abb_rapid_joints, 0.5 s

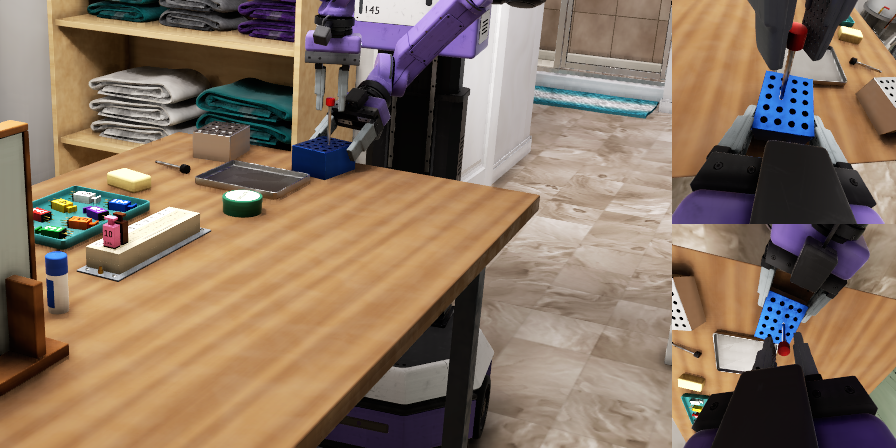R joints 99 13 80 75 69 102 13, 548 -10 127, 0 0 -100, -26 96 0, 28. L joints 109 9 42 116 -143 -72 151, 516 -9 38, 81 -26 -53, -30 -95 0, 75. Torso joints 705. Camera 2225 525 524, -90 -28 -33, -31 95 5
T_ROB_R: MoveAbsJ [99.1,13.3,79.9,74.7,68.7,102.1,13.1], vmax, fine, tool0;
T_ROB_R: g_MoveTo 27.6;
T_ROB_L: MoveAbsJ [109.3,8.9,42.3,115.8,-142.7,-72.2,150.8], vmax, fine, tool0;
T_ROB_L: g_MoveTo 75.0;
Set_torso [705.1];

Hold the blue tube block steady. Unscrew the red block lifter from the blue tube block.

T_ROB_R: MoveAbsJ [94.9,13.7,85.7,74.7,61.0,107.0,84.0], vmax, fine, tool0;
T_ROB_L: MoveAbsJ [109.3,8.8,42.3,115.7,-142.7,-72.1,150.7], vmax, fine, tool0;
T_ROB_L: g_MoveTo 64.6;
